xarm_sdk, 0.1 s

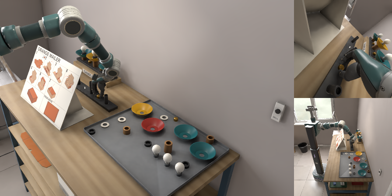R 155 -634 39, 0 1 -100, 93 37 0, 14, tips 15 33 124, 24 63 125, 6 62 124, -10 43 56, -22 42 51. Base. Camera -1071 -282 787, 76 -40 -52, -45 -89 3
arm.set_servo_cartesian([155.3, -633.8, 39.1, 179.9, -0.4, 111.8])
arm.set_gripper_position(127)
arm.move_thumb(14.7, 33.0, 123.7)
arm.move_index(23.6, 63.1, 124.8)
arm.move_middle(5.5, 61.6, 124.0)
arm.move_ring(-10.5, 42.6, 55.6)
arm.move_little(-22.0, 41.8, 50.9)
base.move(0.0, 0.0, 0.0)

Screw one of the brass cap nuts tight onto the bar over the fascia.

arm.set_servo_cartesian([156.0, -633.8, 38.4, 179.8, -0.5, 111.3])
arm.set_gripper_position(149)
arm.move_thumb(14.7, 31.0, 123.7)
arm.move_index(23.6, 65.1, 124.8)
arm.move_middle(5.5, 63.6, 124.0)
arm.move_ring(-10.7, 42.9, 55.2)
arm.move_little(-21.6, 41.8, 50.9)
